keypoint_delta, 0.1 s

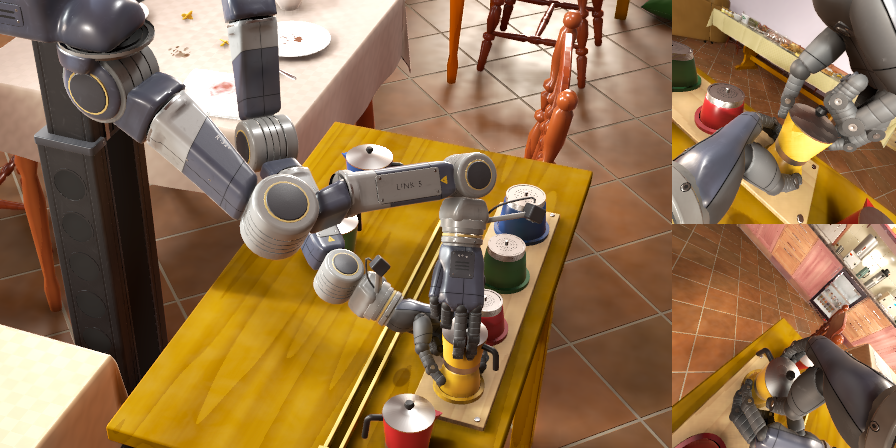R 192 1046 1168, 0 100 0, -12 0 -99, 56, tips 16 11 124, 24 83 125, 6 83 125, -10 43 56, -22 42 51. L 190 1119 1170, 39 48 -79, -90 0 -44, 55, tips 16 -11 125, 24 -79 126, 7 -83 125, -10 -42 56, -22 -41 51. Base. Camera 1159, 0 59 81, 100 0 0

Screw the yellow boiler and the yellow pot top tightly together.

R499499500478500485521500516t504545487i497475495m500477494r500499500l501500500 L499500500490500494513500505t499509499i500490500m500490500r500501502l500500503 B500500500
